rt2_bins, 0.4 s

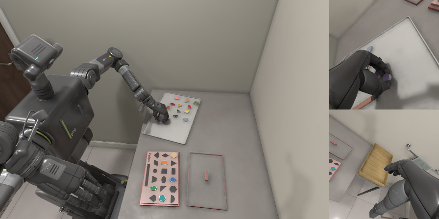R 312 -339 498, 0 0 -100, 100 0 0, 96, tips 15 -12 123, 21 106 124, 4 106 125, -13 107 122, -28 104 102. L 350 351 26, 0 0 -100, -100 -6 0, 14, tips 15 -32 124, 24 -61 126, 6 -62 125, -9 -41 61, -21 -40 55. Base. Camera 590 -538 1019, -17 70 -70, 98 19 -4

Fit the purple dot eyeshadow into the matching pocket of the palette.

0 128 128 128 128 128 128 0 128 128 128 128 128 128 128 128 128 128 128 128 128 128 128 133 92 154 127 128 122 255 128 128 128 128 128 128 128 128 128 128 127 126 128 129 127 128 128 128
